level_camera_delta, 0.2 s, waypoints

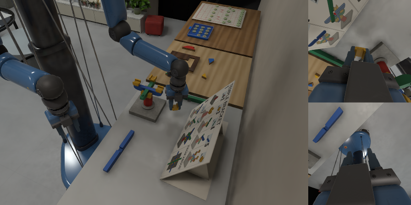R -307 663 486, 0 100 0, -81 0 -59, 46. L 112 747 699, 0 100 0, -99 0 -11, 29. Base. Camera 842, 1 72 70, 100 -2 0

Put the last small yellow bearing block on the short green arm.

R500500500 L472464486500512500490 B500500500
